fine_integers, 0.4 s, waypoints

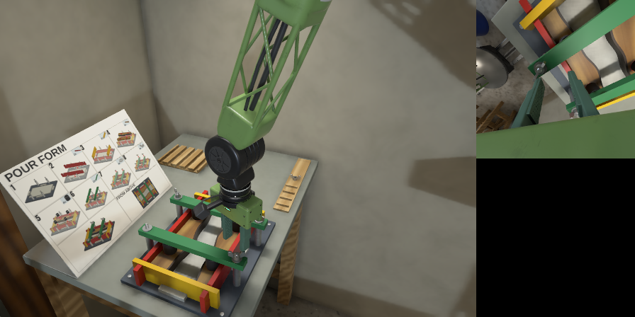R 836 170 115, 0 0 -100, 99 10 0, 43. Base. Camera 416 516 663, 66 -55 -51, -65 -76 0
83645,17047,11543,21023,23338,2,4333,0,0,0

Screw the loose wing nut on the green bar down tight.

82316,21051,11543,18958,25020,29,4326,4,-8,5
